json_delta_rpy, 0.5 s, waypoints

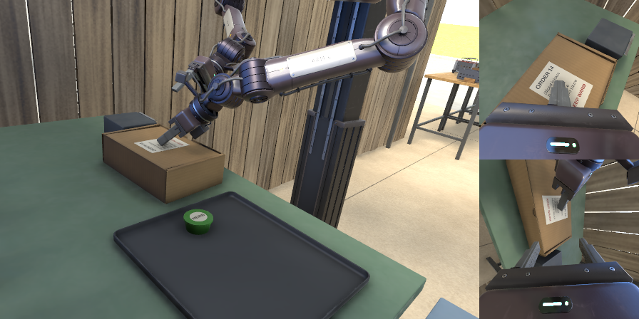R 403 -116 166, 78 17 -60, 59 12 80, 80. L 505 -25 95, 44 -57 -70, -79 -61 0, 0. Base. Camera 866 729 408, -58 -72 -39, -80 58 11

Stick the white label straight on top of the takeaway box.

{"right": {"position": {"x": 0.3, "y": -9.5, "z": 7.4}, "rotation": {"roll": -0.5, "pitch": 2.9, "yaw": 0.0}}, "left": {"position": {"x": -35.0, "y": -8.3, "z": -1.4}, "rotation": {"roll": 0.4, "pitch": 0.6, "yaw": -0.1}}, "base": {"forward": 0.1, "left": -0.1, "turn_left": 0.0}}
